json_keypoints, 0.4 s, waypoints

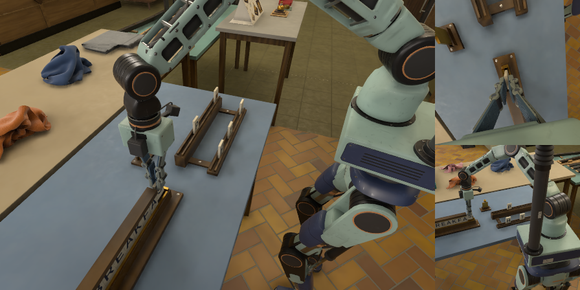R 471 388 118, 1 0 -100, -99 -16 -1, 7. Base. Camera 149 693 612, 34 -67 -66, -88 -47 2
{"arm": {"points": [470.5, 387.3, 237.6, 484.3, 390.0, 117.7, 458.0, 385.6, 117.5]}, "base": [0.0, 0.0, 0.000]}

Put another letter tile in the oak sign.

{"arm": {"points": [470.7, 387.7, 224.0, 481.5, 390.3, 104.0, 461.7, 387.0, 103.9]}, "base": [0.0, -0.1, 0.000]}
